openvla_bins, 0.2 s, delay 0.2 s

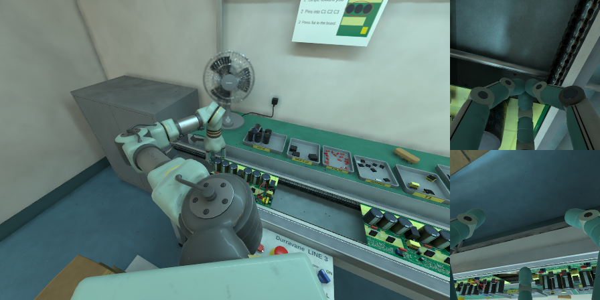R 465 432 240, 28 57 78, -22 -75 63, 100, tips 0 -58 147, 50 29 147, -50 29 147. L -47 53 778, -2 78 63, -35 -60 72, 0, tips 0 8 146, 7 -4 146, -6 -3 145. Base. Head 84 38. Camera 607, 2 -78 -63

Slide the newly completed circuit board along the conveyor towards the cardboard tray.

128 128 128 128 128 128 180 128 128 128 128 128 128 128 128 128 132 129 127 128 128 128 1 128 128 128 128 128 128 128 128 128 128 128 128 128 128
